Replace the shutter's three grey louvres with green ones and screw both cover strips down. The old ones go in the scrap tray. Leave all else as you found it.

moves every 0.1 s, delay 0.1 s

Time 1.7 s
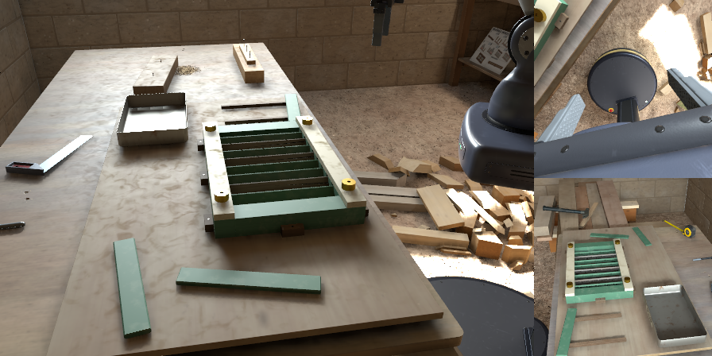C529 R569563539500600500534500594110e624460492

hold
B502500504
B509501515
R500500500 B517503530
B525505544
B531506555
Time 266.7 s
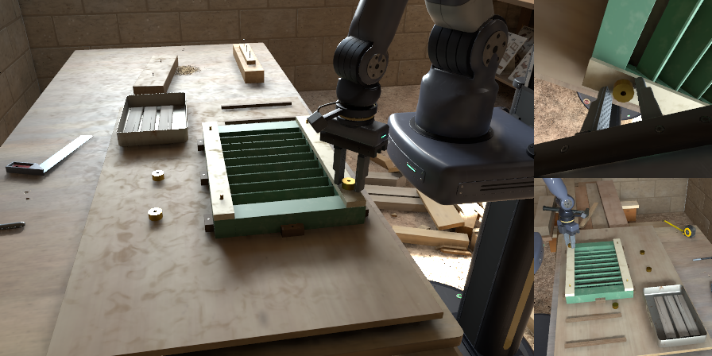C529 R538608436500600500412500547033e560468450

R501499501499445500500
R500499501500445500500
R500500500500444500500
R500500500500444500500
R500500501500445500500
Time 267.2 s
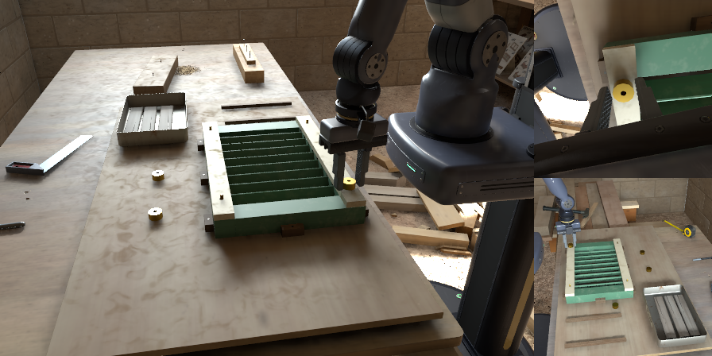C529 R538607436500600500415500447033e560468450

R500500501499444500500
R501500501499444500500
R501499501500457500500
R500499500500479500500
R500500500500494500500
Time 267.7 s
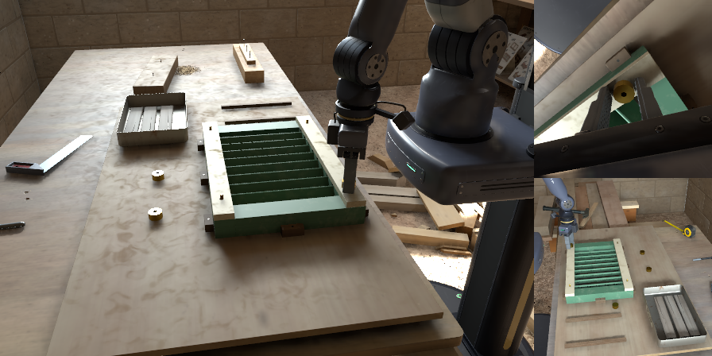C529 R538607436500600500489500401033e560468450

R500500501
R500499501500500500467
hold
hold
hold
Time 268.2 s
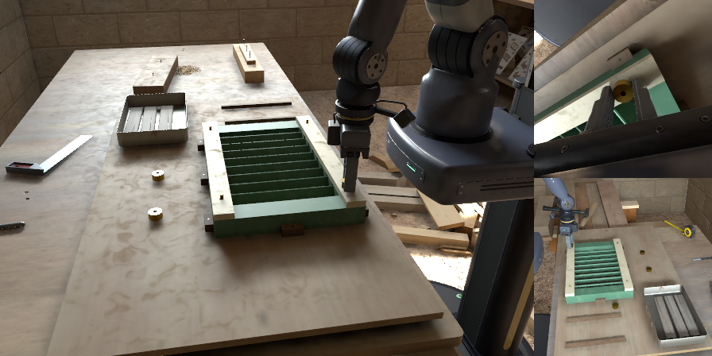C529 R538607436500600500491500400023e560468450

hold
hold
R501500501500513500500
R501500501500535500500
R501500501500551500500
R501500501500556500500
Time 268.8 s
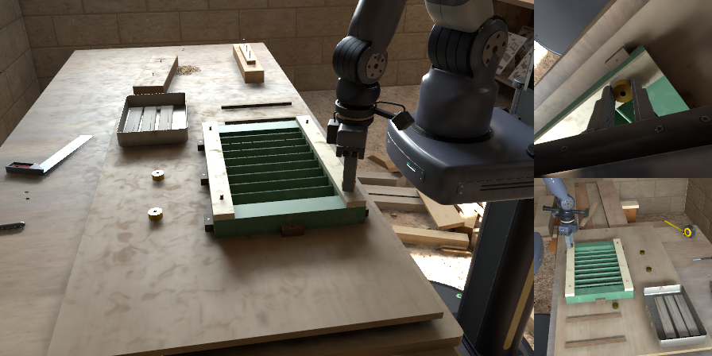C529 R538607436500600500458500409023e560468450

R501500501500556500500
R501500501500556500500
R501500501501555500500
R501500501501557500500
R501500501501557500500
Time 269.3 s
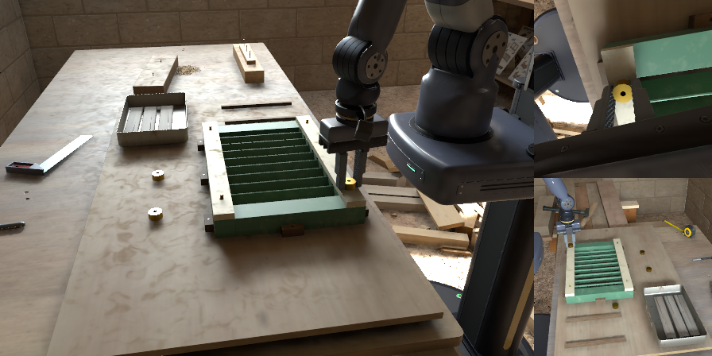C529 R538607436500600500400500491023e560468450

R501500501500556500500
R501500501500555500500
R501500501501555500500
R501500501501557500500
R501500501500556500500
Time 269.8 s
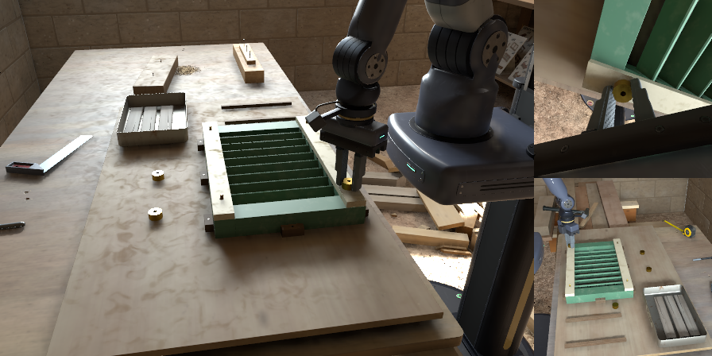C529 R538607436500600500442500582023e560468450

R501500501500556500500
R501500501501556500500
R501500501501556500500
R501500501501555500500
R501500501501556500500
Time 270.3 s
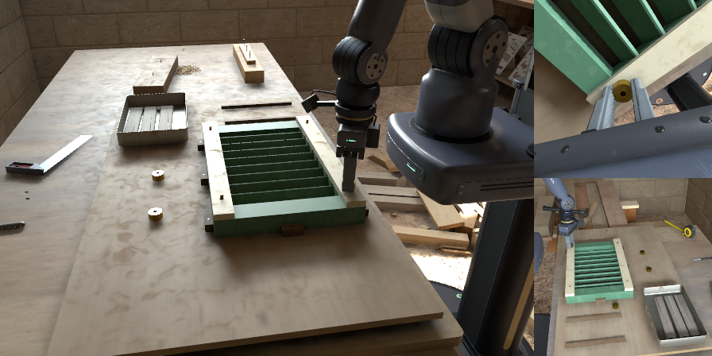C529 R538607436500600500542500591023e560468450

R501500501501557500500
R501500501501556500500
R501500500500555500500
R501500500500556500500
R501500500501557500500
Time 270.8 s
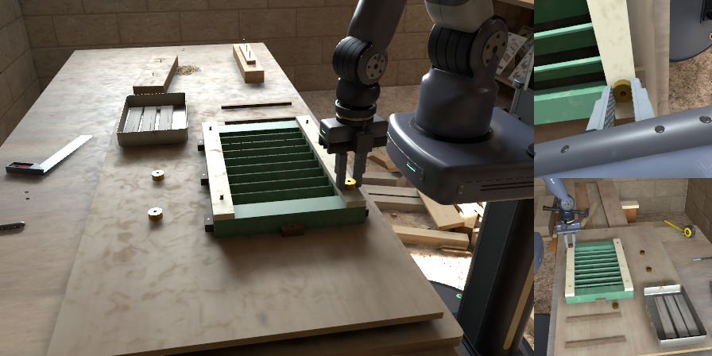C529 R538608436500600500600500509023e560468450

R501500500501556500500
R501500500500555500500
R501500500500544500500
R501500500500521500500
hold
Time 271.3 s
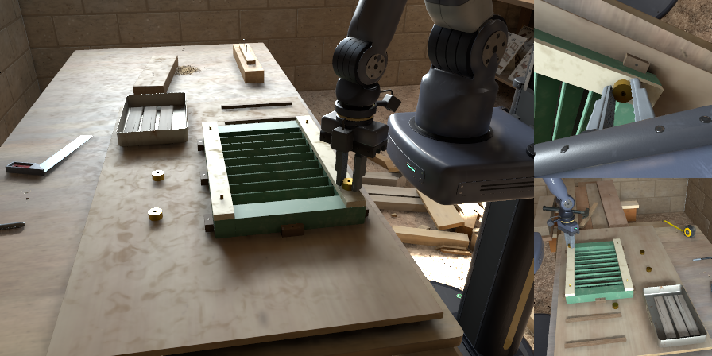C529 R538608436500600500569500427023e560468450

hold
R501500501500500500510
hold
R500500500
hold
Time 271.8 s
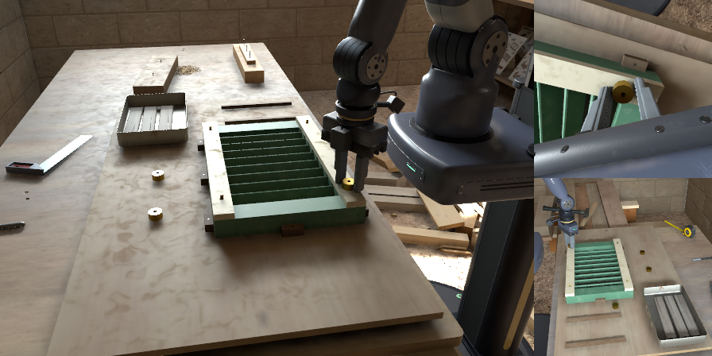C529 R538608436500600500567500426033e559468450

R500500500500496500500
R500500501500478500500
R500499501500459500500
R500499501499450500500
R500500500499448500500
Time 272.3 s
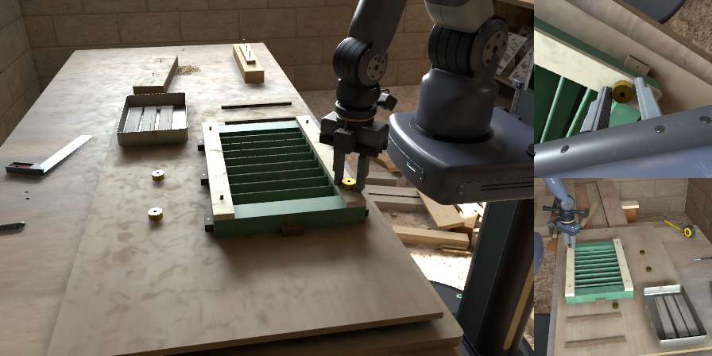C529 R538608436500600500591500460033e560468450

R500500501500449500500
R500499501500449500500
R500499500500448500500
R500500500500448500500
R500500501500448499500
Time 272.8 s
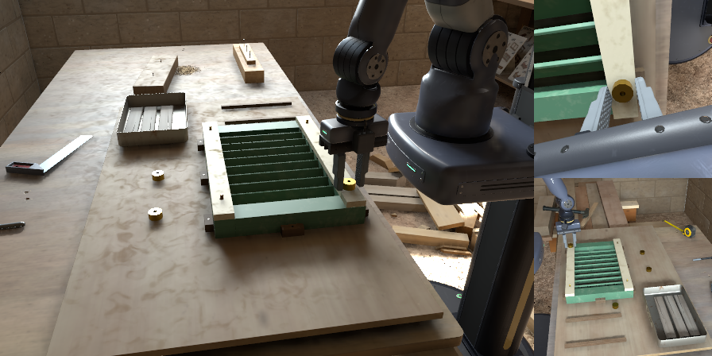C529 R538608436500600500586500552033e560468449

R500500501500448499500
R500500501499447500500
R501500501499448500500
R501499501500449500500
R500499500500449500500
